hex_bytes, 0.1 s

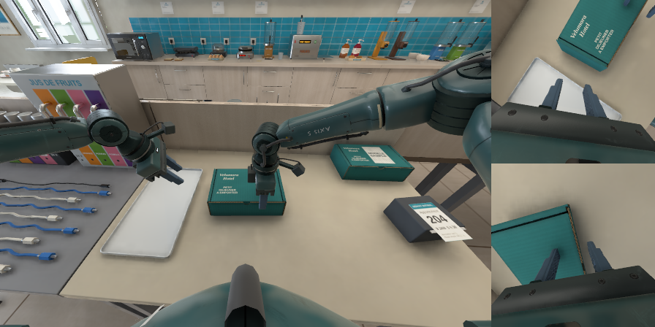R 50 413 331, 0 100 0, -2 0 -100, 54. L -203 349 366, 35 89 29, 32 17 -93, 40. Base. Head 0 40. Camera 501, 0 64 77, 100 0 0

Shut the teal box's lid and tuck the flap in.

80080280C8008008008397F97EF7F77B57CB849A2F800800800800800
